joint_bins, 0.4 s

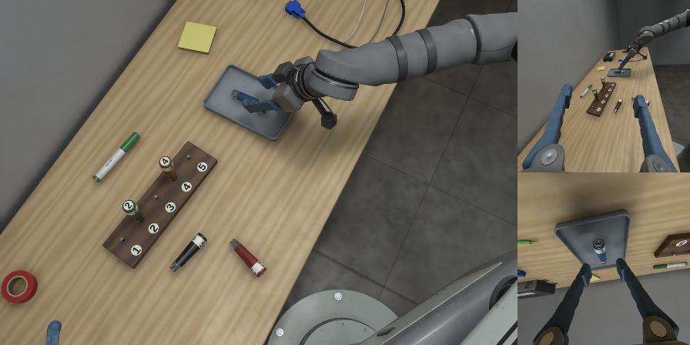R joints 80 37 -92 109 -150 69 -145, 614 -59 71, 56 30 -78, -47 88 0, 52. L joints -25 26 75 140 -96 103 -84, 289 381 260, 75 -61 -25, -66 -67 -34, 124. Camera 153 200 958, 32 -17 -93, -52 -86 -2

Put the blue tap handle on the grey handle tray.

149 140 133 150 143 146 124 106 128 128 128 128 128 128 128 255
